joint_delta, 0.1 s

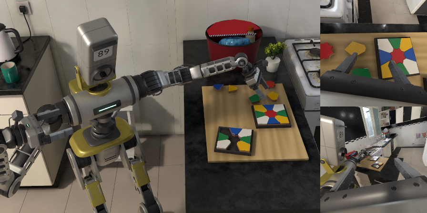R joints 64 49 0 100 -41 88 -21, 333 -217 1315, -4 99 -9, 100 5 3, 110. L joints -47 49 82 74 -114 71 -17, 138 796 909, 44 41 -80, 68 -73 0, 86. Torso joints 381. Base. Camera 1400 -375 2131, -72 34 -61, 47 88 -7

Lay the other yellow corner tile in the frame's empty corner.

R499500500500500500500500 L523545482412448471556501 B500500500
